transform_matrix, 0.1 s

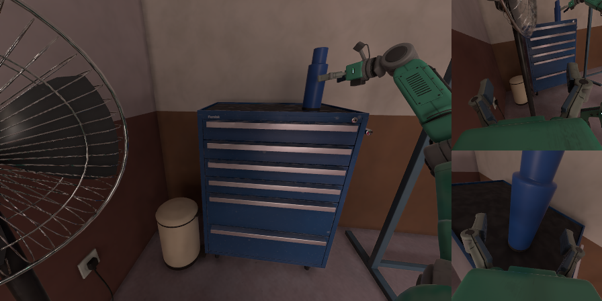R 453 -862 1092, 97 -14 -21, -14 -99 0, 116. L 358 290 700, 47 -85 22, -88 -48 3, 116. Base. Head -38 20. Camera 114 -59 1060, 74 -58 -35, -62 -79 0
right matrix: 0.205 -0.145 0.968 0.453 -0.033 -0.989 -0.141 -0.862 0.978 -0.003 -0.208 1.092; gripper: 0.116
left matrix: -0.075 -0.879 0.471 0.358 0.210 -0.476 -0.854 0.290 0.975 0.035 0.220 0.700; gripper: 0.116
base: 0.000 0.000 0.000
head: -0.663 0.351

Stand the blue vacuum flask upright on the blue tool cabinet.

right matrix: 0.209 -0.142 0.968 0.417 -0.033 -0.990 -0.138 -0.857 0.977 -0.003 -0.212 1.099
left matrix: -0.075 -0.879 0.471 0.358 0.211 -0.476 -0.854 0.290 0.975 0.036 0.222 0.700
